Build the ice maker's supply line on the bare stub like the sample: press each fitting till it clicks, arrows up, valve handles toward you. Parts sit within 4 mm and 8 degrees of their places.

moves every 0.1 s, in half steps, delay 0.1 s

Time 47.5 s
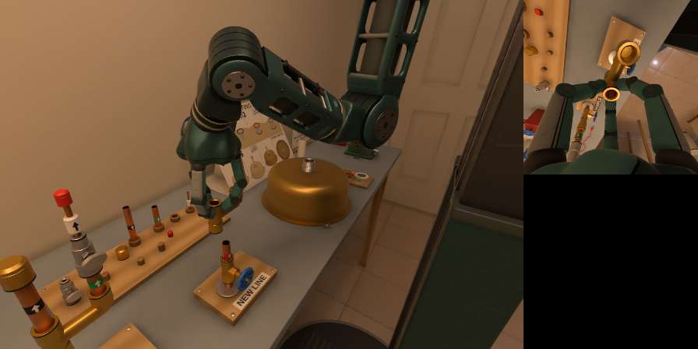C526 R481562347500600500572500430018t500484651i515509652m484509652e546528366

R508504497i457477459m542477460
Ri457477459m542478460
Ri457477459m542478460
Ri457477459m542478461
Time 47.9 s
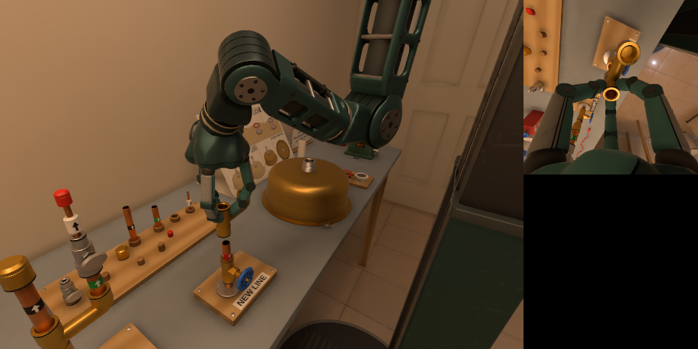C526 R483563346500600500572500430018t500484651i515509652m484509652e548528367

Ri457477459m542478461
R500500500i457477459m542478461
R502508498500504498500i457477459m542478461
R504518498501506494500i457477459m542478461
R502522498i457478459m542478461
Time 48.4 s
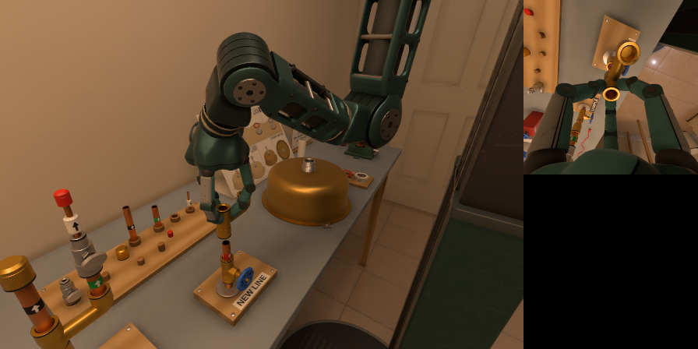C526 R483564346501600500570499429018t500484651i515509652m484509652e547528367

R500522498502502498500i457478459m542478461
R500524500i457478459m542478461
R502524500i457478459m542478461
R502522500i457478459m542478461
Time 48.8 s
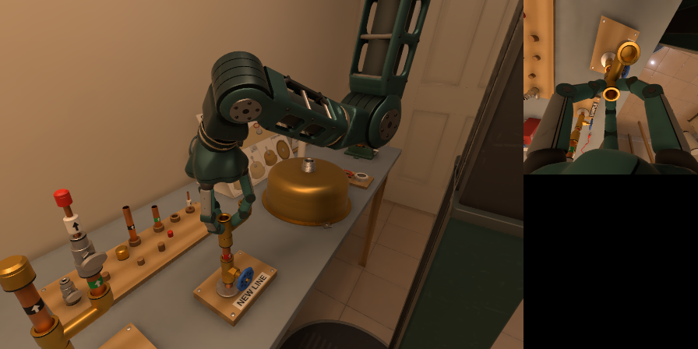C526 R483569346503600501569499428018t500484651i515509652m484509652e547528367

R502520500i457478459m542478461
R500520500i457478459m542478461
R500520500i457478459m543478461
R500518500498500500500i457478459m542478461
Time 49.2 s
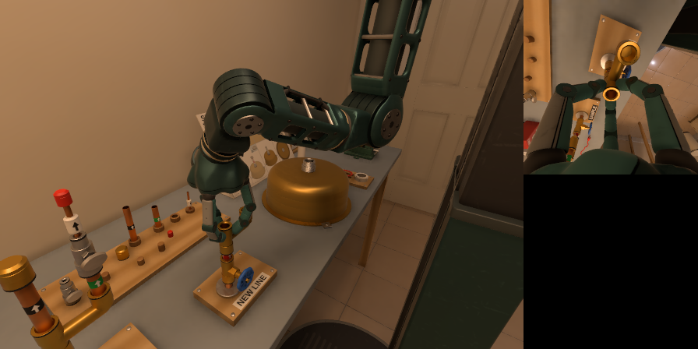C526 R483573346503600501569499428018t500484651i515509652m484509651e548528368

R502524500i457478459m542478461
R502526500t500533477i458476460
R500528500
hold
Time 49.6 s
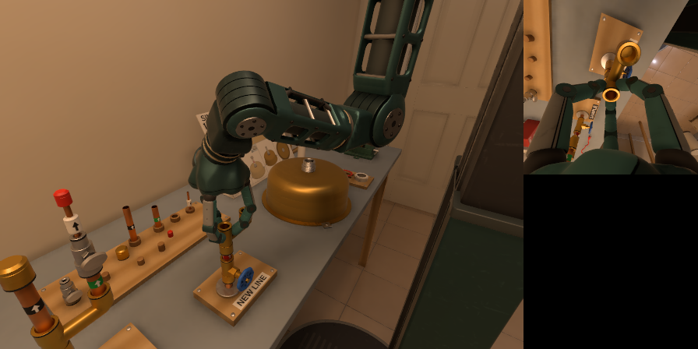C526 R483573346501600500569499428018t500484651i515509652m485509651e548528368

R502524500
R502516500
R502508500
R500504500
